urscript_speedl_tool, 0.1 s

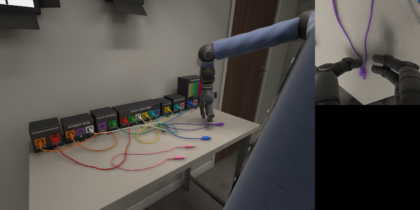R 283 389 883, 10 99 0, 0 0 100, 22, tips 0 -23 159, 15 21 160, -15 21 160. Base. Camera 423, 0 33 95, 100 0 0

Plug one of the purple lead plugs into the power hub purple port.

speedl(in_tool([0.027, 0.007, 0.028, 0.02, 0.00, 0.09]), a=5)
rq_move(219)
set_thumb([0.000, 0.000, 0.000])
set_index([0.000, 0.000, 0.000])
set_middle([0.000, 0.000, 0.000])
set_base([0.000, 0.000, 0.00])
